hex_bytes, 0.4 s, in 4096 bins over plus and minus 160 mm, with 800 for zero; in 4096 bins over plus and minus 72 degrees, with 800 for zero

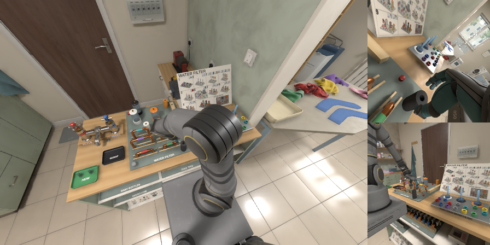R -2 593 350, 0 100 1, 95 0 32, 49, tips 13 8 104, 18 70 106, 3 70 105. Base. Head -19 51. Camera 1543, 0 78 63, 100 0 0

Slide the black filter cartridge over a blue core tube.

7CF81185C8027F1802617800800800800800800800800800800800800800800
